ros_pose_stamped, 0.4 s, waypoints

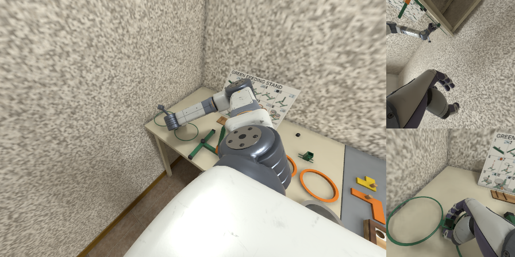R 514 -513 892, 48 -6 -88, -12 -99 0, 24, tips 15 26 124, 24 65 125, 6 65 125, -10 40 66, -21 39 59. L 373 301 970, 98 13 15, -13 99 -1, 38, tips 15 -20 124, 23 -73 126, 6 -73 125, -10 -40 66, -22 -40 59. Base. Head -57 47. Camera 93 -67 1502, 37 -57 -74, -84 -54 0
right_pose: {position: {x: 0.5144, y: -0.5126, z: 0.8919}, orientation: {x: 0.967, y: -0.057, z: 0.247, w: 0.015}}
right_gripper: {position: 0.0240}
right_thumb: {thumb_x: 0.0148, thumb_y: 0.0264, thumb_z: 0.1242}
right_index: {index_x: 0.0238, index_y: 0.0654, index_z: 0.1254}
right_middle: {middle_x: 0.0065, middle_y: 0.0655, middle_z: 0.1254}
right_ring: {ring_x: -0.0099, ring_y: 0.0403, ring_z: 0.0659}
right_little: {little_x: -0.0210, little_y: 0.0390, little_z: 0.0593}
left_pose: {position: {x: 0.3728, y: 0.3014, z: 0.9696}, orientation: {x: -0.047, y: 0.650, z: 0.046, w: 0.757}}
left_gripper: {position: 0.0377}
left_thumb: {thumb_x: 0.0148, thumb_y: -0.0204, thumb_z: 0.1242}
left_index: {index_x: 0.0235, index_y: -0.0731, index_z: 0.1255}
left_middle: {middle_x: 0.0060, middle_y: -0.0731, middle_z: 0.1251}
left_ring: {ring_x: -0.0097, ring_y: -0.0404, ring_z: 0.0661}
left_little: {little_x: -0.0216, little_y: -0.0396, little_z: 0.0593}
base: {forward: 0.0000, left: 0.0000, turn_left: 0.000}
head: {pan: -0.997, tilt: 0.826}

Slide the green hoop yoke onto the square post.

right_pose: {position: {x: 0.5145, y: -0.5125, z: 0.8950}, orientation: {x: 0.967, y: -0.057, z: 0.247, w: 0.015}}
right_gripper: {position: 0.0072}
right_thumb: {thumb_x: 0.0161, thumb_y: 0.0453, thumb_z: 0.1194}
right_index: {index_x: 0.0227, index_y: 0.0574, index_z: 0.1231}
right_middle: {middle_x: 0.0055, middle_y: 0.0565, middle_z: 0.1224}
right_ring: {ring_x: -0.0098, ring_y: 0.0403, ring_z: 0.0607}
right_little: {little_x: -0.0200, little_y: 0.0390, little_z: 0.0544}
left_pose: {position: {x: 0.3728, y: 0.3015, z: 0.9697}, orientation: {x: -0.047, y: 0.650, z: 0.046, w: 0.757}}
left_gripper: {position: 0.0375}
left_thumb: {thumb_x: 0.0151, thumb_y: -0.0209, thumb_z: 0.1242}
left_index: {index_x: 0.0234, index_y: -0.0737, index_z: 0.1255}
left_middle: {middle_x: 0.0058, middle_y: -0.0737, middle_z: 0.1250}
left_little: {little_x: -0.0214, little_y: -0.0396, little_z: 0.0594}
